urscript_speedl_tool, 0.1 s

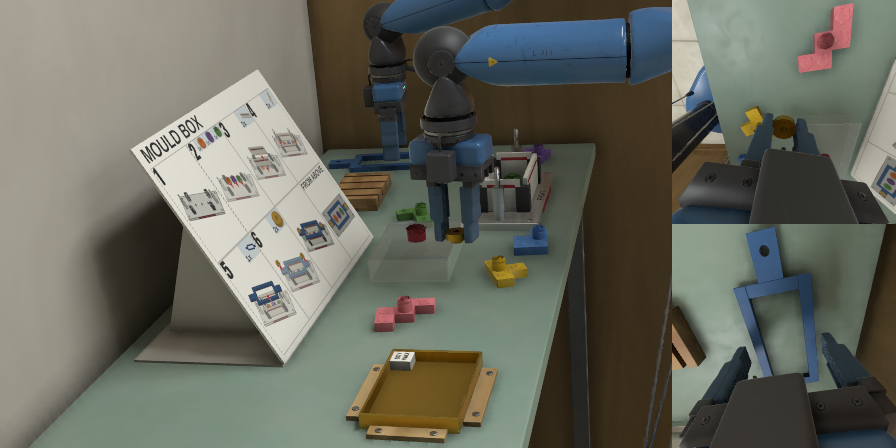R 53 531 1968, 0 100 0, 17 0 99, 93. L 105 483 1349, 0 100 0, -90 0 44, 29. Base. Camera 565, -3 32 95, 99 10 0

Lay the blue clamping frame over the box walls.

speedl(in_tool([0.001, -0.001, 0.056, 0.00, 0.00, 0.00]), a=5) # right
rq_move(1) # right
speedl(in_tool([0.000, 0.000, 0.000, 0.00, 0.00, 0.00]), a=5) # left
rq_move(184) # left
set_base([0.000, 0.000, 0.00])
